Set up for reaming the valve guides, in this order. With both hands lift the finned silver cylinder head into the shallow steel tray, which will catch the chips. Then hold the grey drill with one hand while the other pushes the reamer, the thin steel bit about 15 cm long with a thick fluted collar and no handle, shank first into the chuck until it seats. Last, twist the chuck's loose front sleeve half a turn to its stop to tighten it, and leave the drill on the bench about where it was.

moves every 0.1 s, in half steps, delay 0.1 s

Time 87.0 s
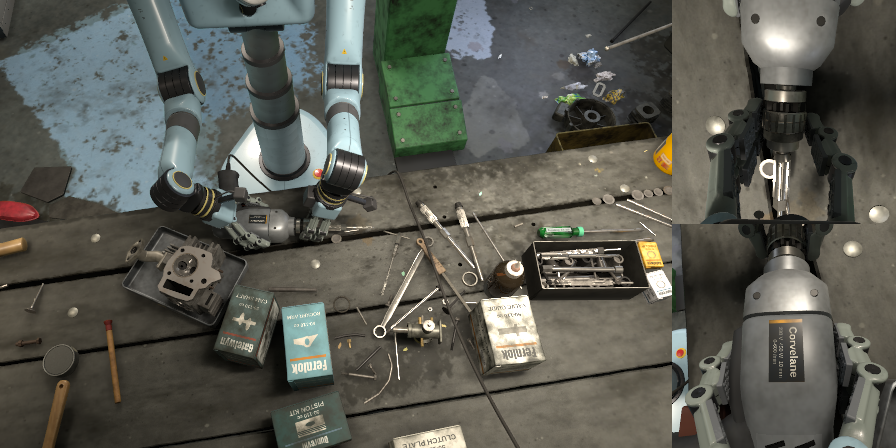C564 R456751369568573501499503400080e407723447 L484749367466593488500513599037e501723449

R500500502 L500492498449502502500
R500500502501502496500 L498490499449502500500
R500498502503502493500 L498488499448502496500
R502498501503500493500 L498486500450502495500
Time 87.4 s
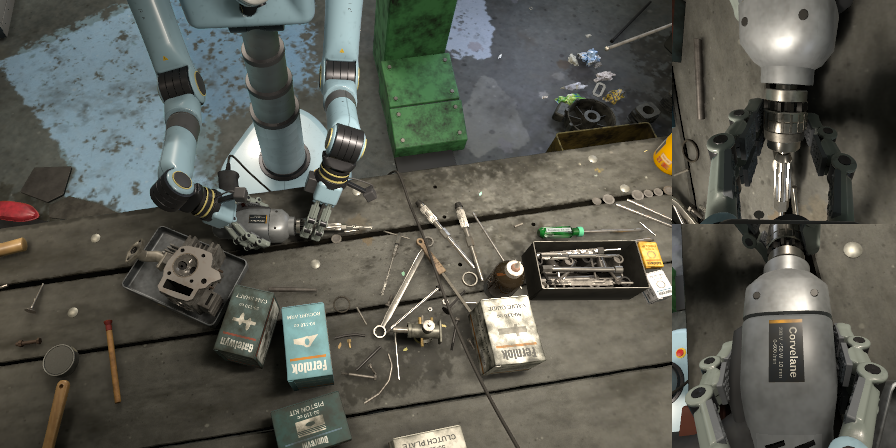C564 R456750369568573501499502400080e406723447 L484748367466583455501548588035e499734465

R502498501503502493500 L500484500452504495500
R502496501503502493500 L500484500454504494500
R502498501503502493500 L498486500456504496500
R502498501 L498490500460504497500
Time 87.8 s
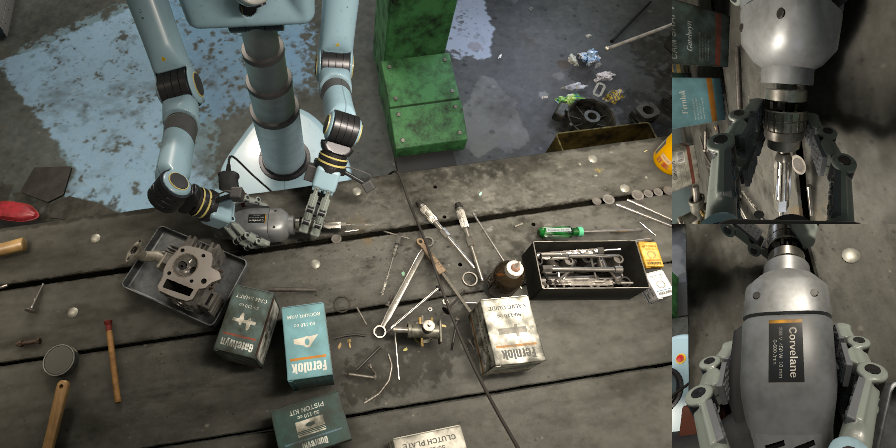C564 R456750369572570501499503400080e405723447 L484746366469564429504575566035e496739481

R502498501503502497500 L498492500467504498500
R502498501503502497500
L500496502494502499500
L500496502
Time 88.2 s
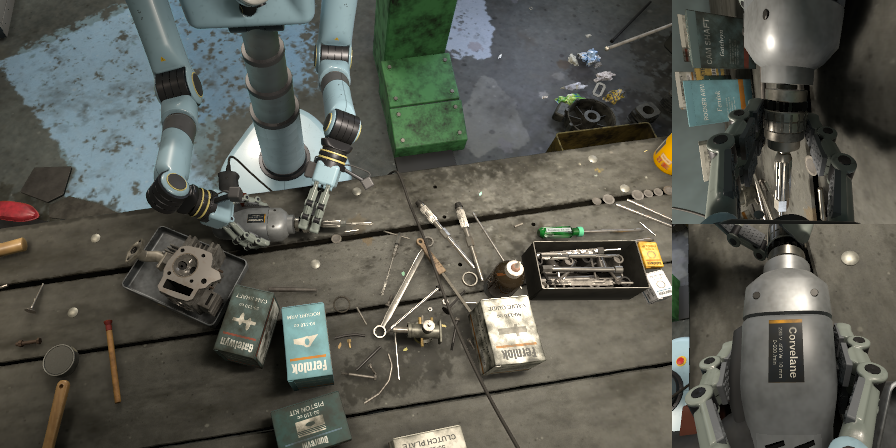C564 R456750369573568501500503400080e405724447 L483745366469547418507588548035e495741490

hold
L500498502500500500500
hold
hold
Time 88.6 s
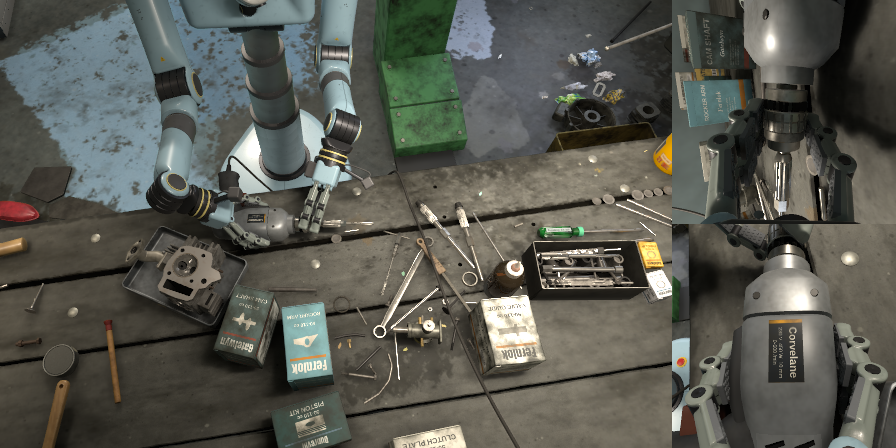C564 R456750369573568502499503400080e405724447 L484745366469548418507587548035e495741490

hold
L500498502498500500511
hold
hold
R500498502
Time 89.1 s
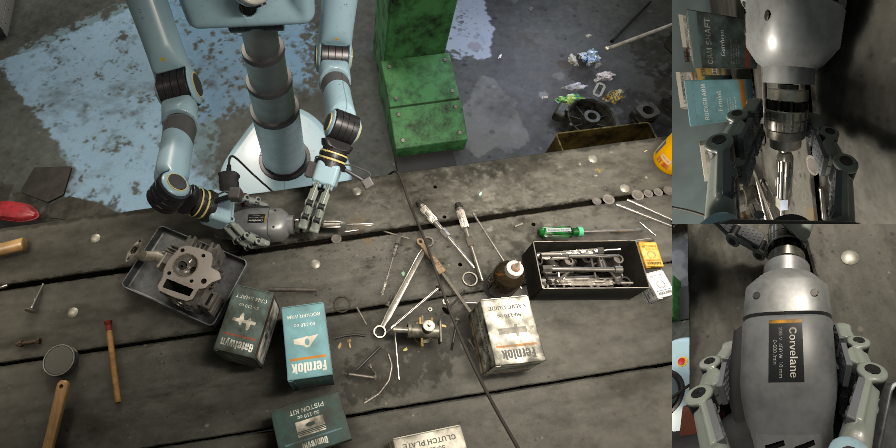C564 R456750369572569502499504400080e405723447 L484745366469547418506588548044e495741490

hold
R500498502500500498500 L499500502511500502500
L499502502525500502500
R499500502500500500500 L498504500538498504500
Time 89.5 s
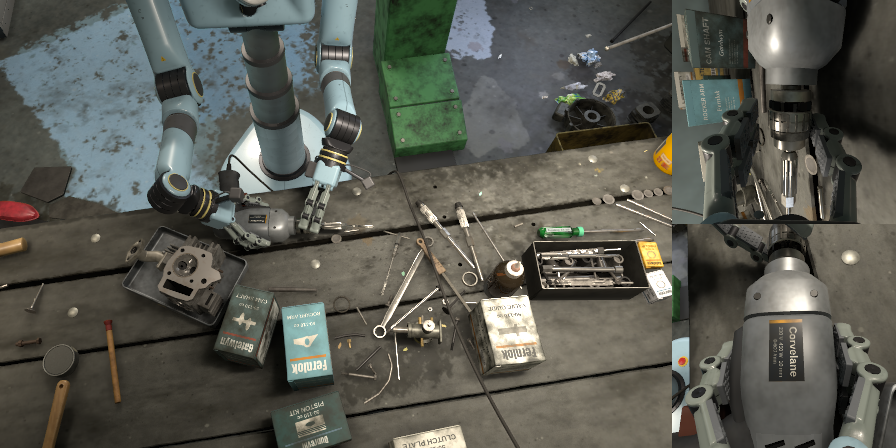C564 R457750369572569502499504400080e405723446 L484745366468550419506586550047e495741489

R499502502501500504500 L498508500546498506500
R498504500501500506500 L499508502551498507500
R498504500501500506500 L500508502551498507500
R496502501499500504500 L501506504550500505500
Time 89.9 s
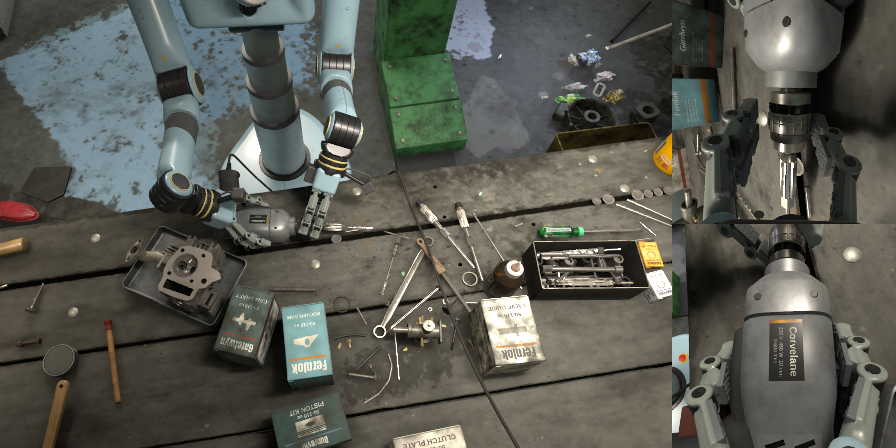C564 R457750369570572502499504400080e406723446 L483747367467574442502562578047e498736471

R496504501 L501506504550500503500
L500502502549500501500
L499500502549500501500
L499498502545500500500
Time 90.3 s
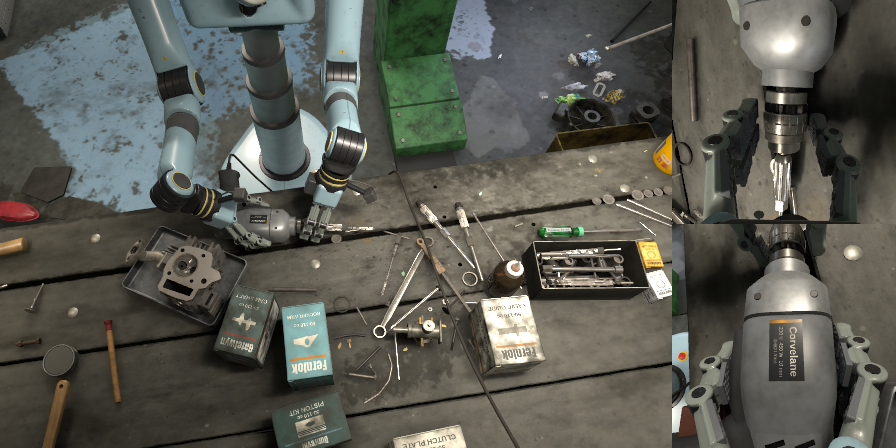C564 R457750369570572502499504400080e406723446 L484748367465589469501533594047e500730458

L500498502541500499500
L500498502535500500500
L499498502531500499460
L499498502520500499460
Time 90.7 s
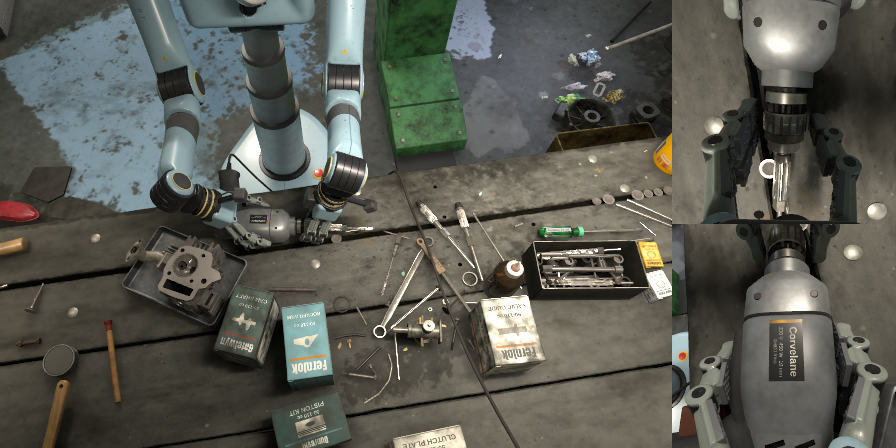C564 R457750369569572502499504400080e406723446 L484749367465594501501499600047e502717442

L500498500506500501460
L500498500500500500490
L500498500498500500490
L500498500498500500490
